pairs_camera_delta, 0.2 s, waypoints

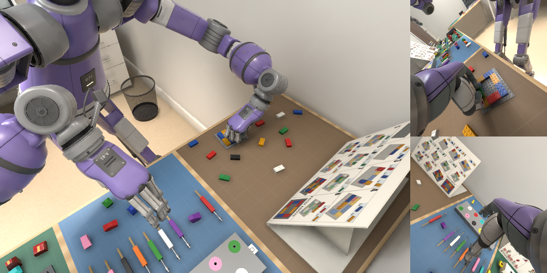R -126 116 478, 4 66 75, 85 37 -37, 96, tips 15 -12 123, 21 106 124, 4 106 125, -13 107 122. L 111 5 846, 4 67 74, 85 -41 32, 1, tips 17 -35 104, 19 -59 105, 7 -43 74, -10 -40 66. Base. Camera 655, -4 -66 -75

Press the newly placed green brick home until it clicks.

R: position x=+2 y=+0 z=+0 rotation rx=+0.0 ry=-0.1 rz=+0.0 | L: position x=+0 y=+9 z=+13 rotation rx=+0.6 ry=+0.0 rz=+0.0 grip=+1 thumb thumb_x=+0 thumb_y=-1 thumb_z=+1 index index_x=+0 index_y=-1 index_z=+3 middle middle_x=+0 middle_y=+0 middle_z=+0 ring ring_x=+0 ring_y=+0 ring_z=+0 | base forward=+0 left=+0 turn_left=+0.0
